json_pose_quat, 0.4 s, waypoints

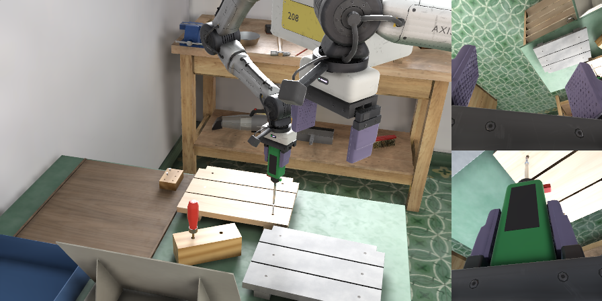R -4 -185 249, 0 0 -100, 25 -97 0, 42. L 461 410 733, 0 0 -100, 0 -100 0, 94. Base. Camera 979 855 1088, -53 -69 -50, -80 60 2
{"right": {"position": [-0.004, -0.185, 0.249], "rotation": [0.000, -0.992, -0.128, 0.000], "gripper": 0.042}, "left": {"position": [0.461, 0.410, 0.733], "rotation": [0.000, 1.000, 0.000, 0.000], "gripper": 0.094}, "base": [0.000, 0.000, 0.000]}

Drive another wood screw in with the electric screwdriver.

{"right": {"position": [-0.004, -0.187, 0.247], "gripper": 0.032}}
